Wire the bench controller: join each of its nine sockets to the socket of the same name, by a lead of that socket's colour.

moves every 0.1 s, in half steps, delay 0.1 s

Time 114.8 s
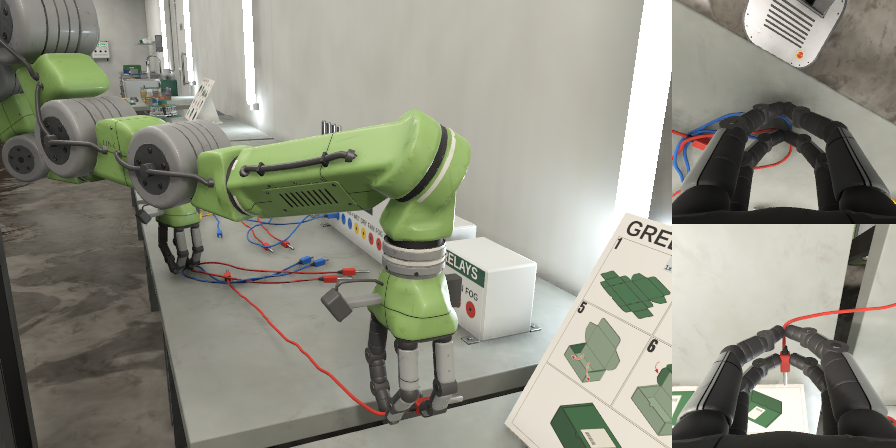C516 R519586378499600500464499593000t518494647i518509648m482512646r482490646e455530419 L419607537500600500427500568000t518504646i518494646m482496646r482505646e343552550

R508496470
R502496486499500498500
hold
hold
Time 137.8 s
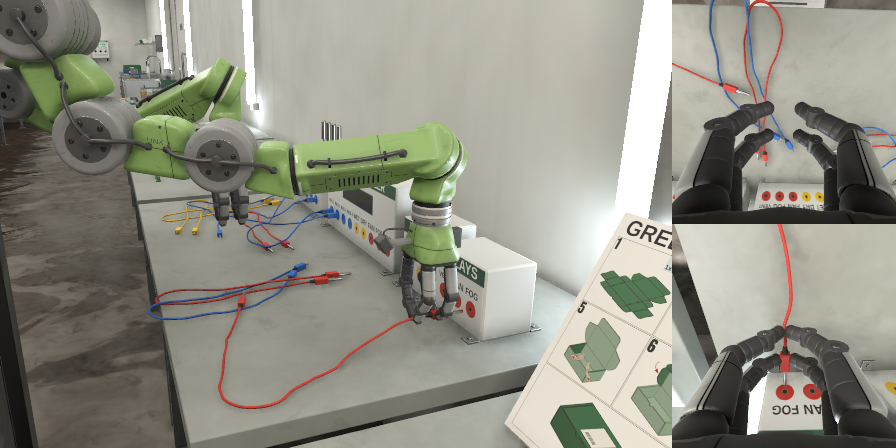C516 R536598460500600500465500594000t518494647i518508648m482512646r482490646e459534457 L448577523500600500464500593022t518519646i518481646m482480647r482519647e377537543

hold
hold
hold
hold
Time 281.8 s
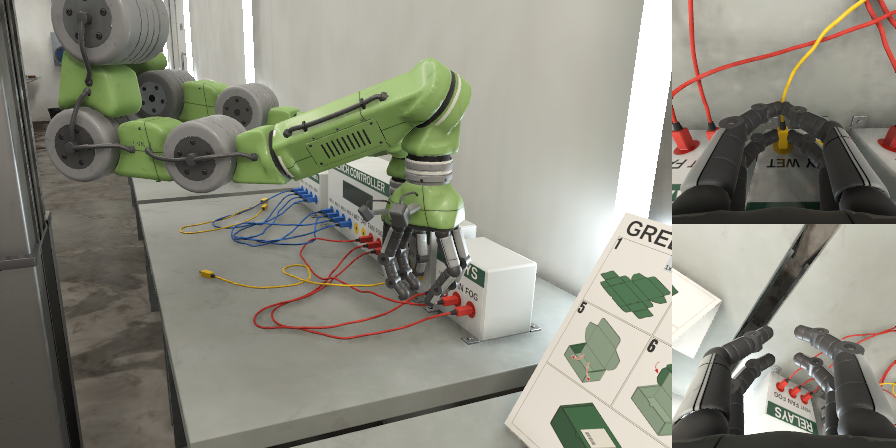C516 R529575430500600500414500551022t518481647i518519646m482519647r482481646e456532447 L531599504499600500468500595000t518501646i518493647m482488645r482510645e458525526

R496500515500498500500t500496500i500504500m500504500r500496500 L504498505t500475482i500538472m500538475r500463475
R496500518 L504496505t500498495i500513492m500514493r500487493
R497502520500496500500 Lt500515500i500491500m500495501r500506501
R497502520 L502494503t500517501i500487501m500492501r500509501
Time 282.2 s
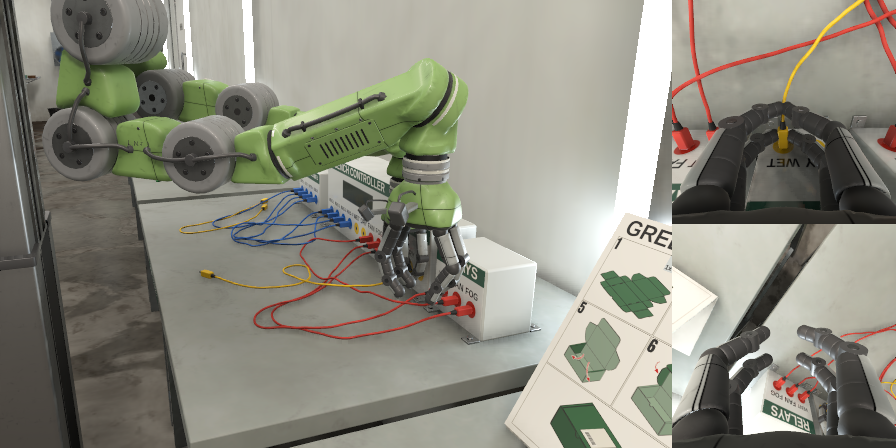C516 R529576433500600501413500550030t518477647i518523646m482522647r482477646e456532447 L531599504499600500468500595000t518505645i518494645m482487646r482511646e458525526

R497502520500498500500e499514506 L497488502t500514502i500484502m500492501r500509501e502496499
R494500519500498500500e501516504 L474472502500500500500t500506501i500491501r500506501e477512502
R492500526500494500500e500516507 L449456505t500501500i500498500m500499500r500501500e454526509
R488504558500484500500 L430456536500496500500t500499500m500501500
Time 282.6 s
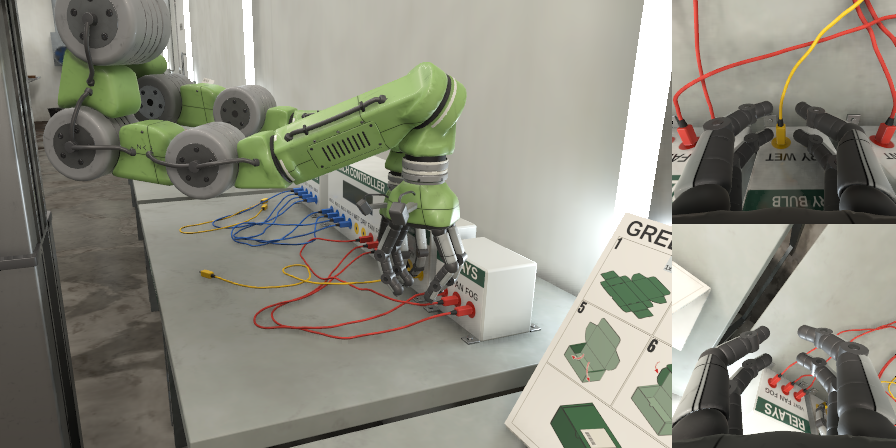C516 R529577437500600500412499548030t518477647i518523646m482523647r482477646e455535449 L529595505499600500468500595025t518520647i518479647m482480647r482520647e456526527

R486512597500474500500 L419466572500490500500
R486516619499466498500 L423484598498484501500i500501500
R486516624499464498500 L430494608500480503500
R487518621502466499500 L434500613501478502500
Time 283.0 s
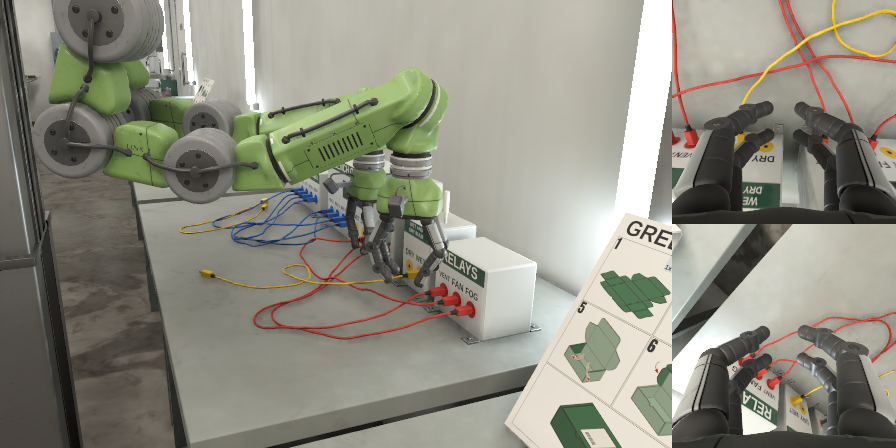C516 R526579457500600499404500529030t518477647i518523646m482523647r482477646e453538454 L514589520501600499460501592023t518519647i518480647m482481647r482519647e440534535

R484516618503466500500 L436500609501478502500
R468516612503466500500 L433500608501478502500
R447516603502466499500 L433500608501478502500
R422514584502464499500 L432500611501478502500
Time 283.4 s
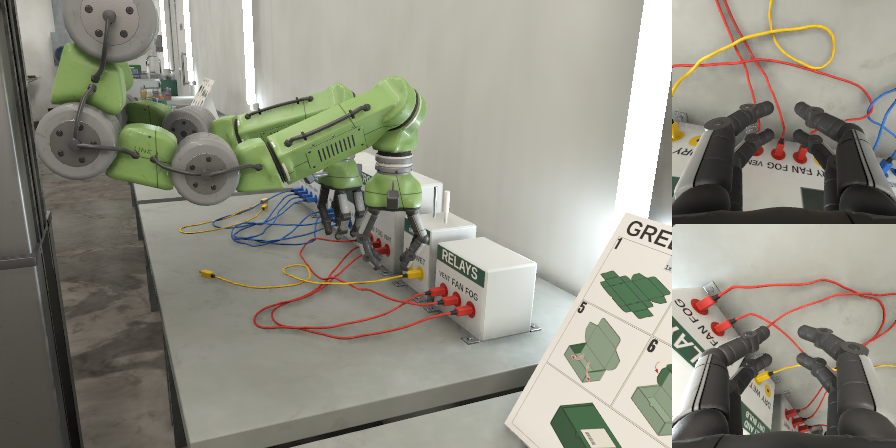C516 R522583482500600500400500505030t518477647i518523646m482523647r482477646e451540460 L501589543501600499446501584022t518519647i518481647m482481647r482519647e426538544

R404512565500464500500 L432498611501478502500
R393512551501466502500 L432498611501478502500e456510525
R389512544501466502500e429504477 L434500610501478502500e462514523
R389512541501466502500e434504471 L436500609501478502500
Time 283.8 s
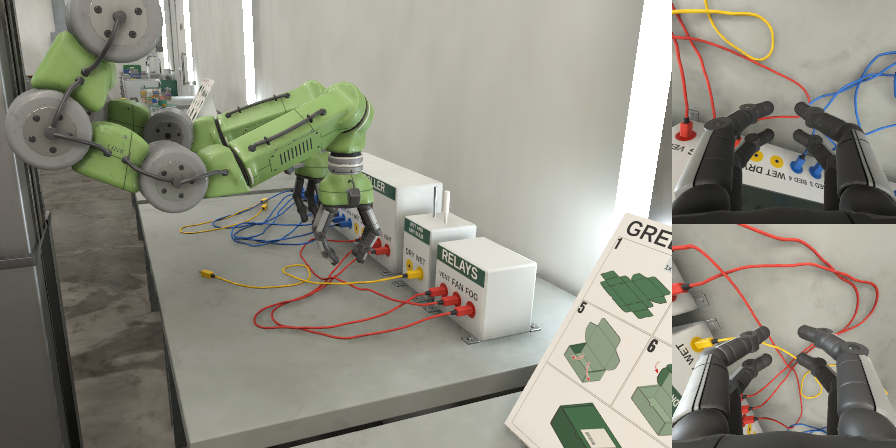C516 R501586496500600499402500479030t518477647i518523646m482523647r482477646e438543460 L487589567501600499433501574022t518519647i518481647m482481647r482519647e414540550

R389510541501466502500e446512470 L436500609501478502500e484502512
R389512541501466502500 L436502609501478502500
R389512541501464502500 L436500609503480500500
R387512542500464503500 L436498609503480500500
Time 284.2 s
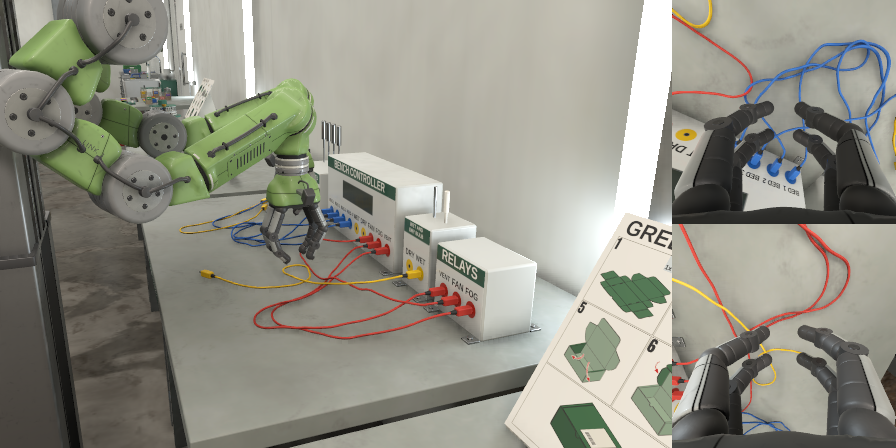C516 R478589505501600500411501455030t518477647i518523646m482523647r482477646e425545454 L474589590500600499422501563022t518519647i518481647m482481647r482519647e408541554

R387512542500466503500 L436498609501478502500
R389514544501466502500 L437500610501478502500
R391518547501466502500 L437500610503478500500
R402524549501468502500 L436500609503478500500
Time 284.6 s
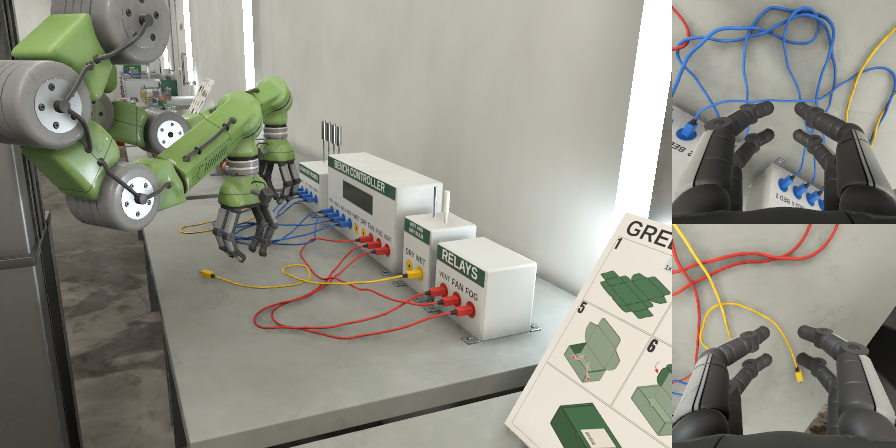C516 R455591514501600500426501433030t518477647i518523646m482523647r482477646e422547447 L461589613500600499414501550022t518519647i518481647m482481647r482519647e406541560

R415528550500472503500e513510518 L437498610503478500500
R436528544501480504500 L445500614503478500500
R457524536502488503500 L454504617503478500500
R478514521 L469506614503480500500
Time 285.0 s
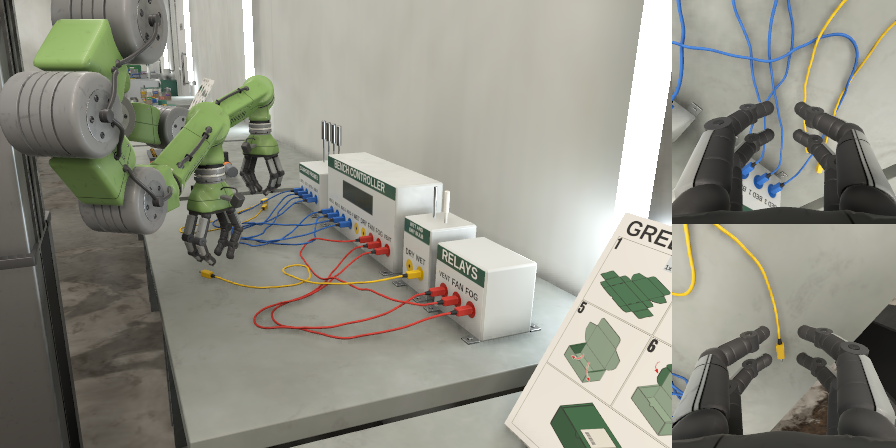C516 R439597524500600499439500421030t518477647i518523646m482523647r482477646e425550450 L449589637500600499407501536022t518519647i518481647m482481647r482519647e407540571

L482506607503482500500
L492506585503488500500
L499504560503492500500
L501500532
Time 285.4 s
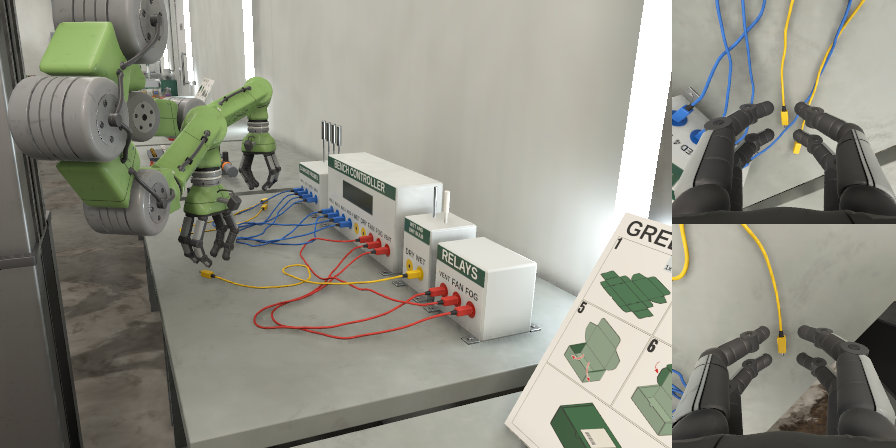C516 R437598526500600500440500420030t518477647i518523646m482523647r482477646e425551452 L446591657500600499403500525022t518519647i518481647m482481647r482519647e411536588

L500498510
Re501498502 Le501510502
hold
hold
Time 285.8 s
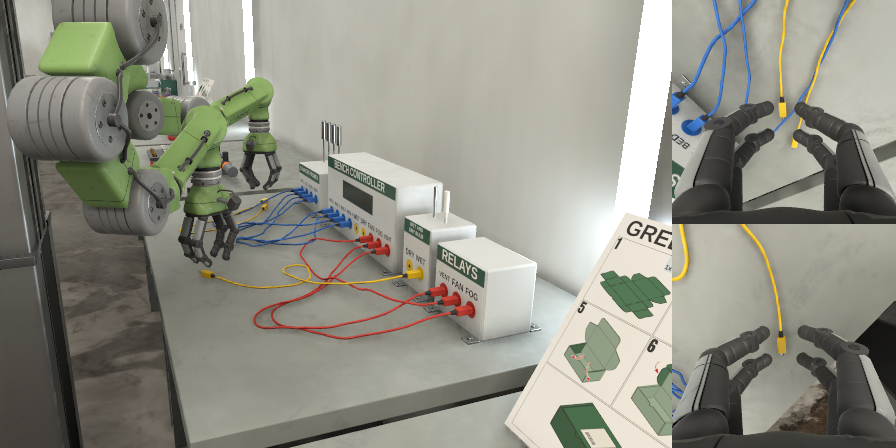C516 R437598526500600500440500420030t518477647i518523646m482523647r482477646e425551451 L446591660500600500403500524022t518519647i518481647m482481647r482519647e412536591

hold
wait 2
R499500496 L499496496
R501500494 L501496494
L501496494
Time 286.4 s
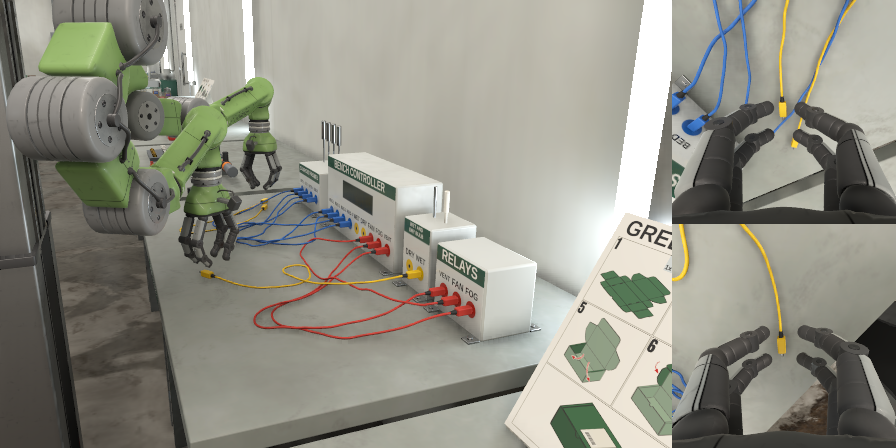C516 R437598526500600500440500420030t518477647i518523646m482523647r482477646e425551451 L446591660500600500403500524022t518519647i518481647m482481647r482519647e412537591

hold
hold
R504524499499498498500t500501500i500499500m500499500r500501500
R508548501499496498500t500505500i500495500m500495500r500504500
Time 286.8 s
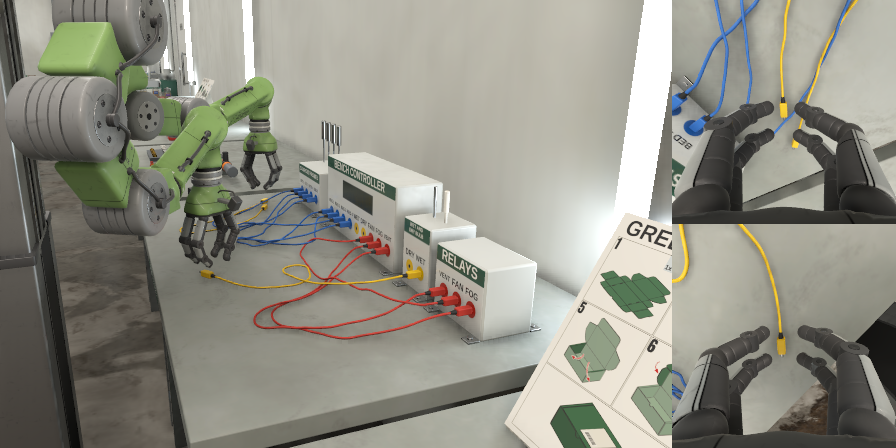C516 R437599526500600500440500420030t518477647i518523646m482523647r482477646e425551451 L446591660500600500403500524022t518519647i518481647m482481647r482519647e412537591

R506548501500496500500t500505500
R502534499t500505500i500495500m500495500r500504500
R500516497t500505500i500495500m500495500r500504500
R499504498t500505500i500495500m500495500r500504500
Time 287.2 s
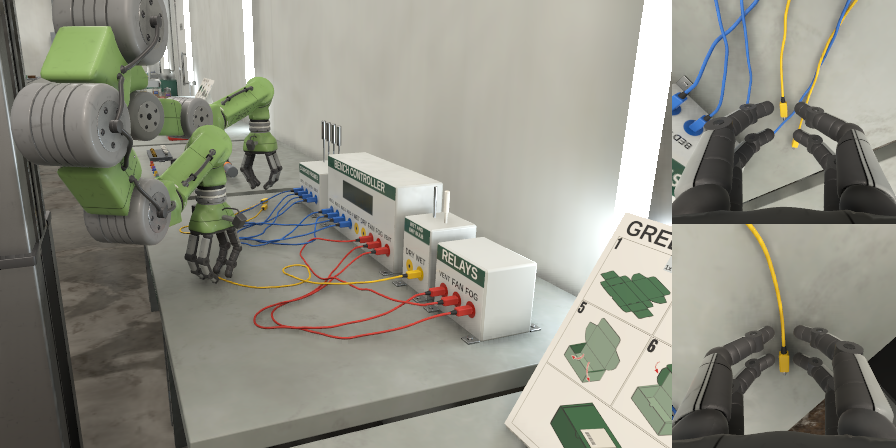C516 R439608526500600499442499419019t518483647i518518646m482518647r482481646e425554452 L446591660500600500403500524022t518519647i518481647m482481647r482519647e412537591

Rt500505500i500495500m500495500r500504500
Rt500505500i500495500m500495500r500504500
Rt500505500i500495500m500495500r500504500
Rt500505500i500495500m500497500r500505500
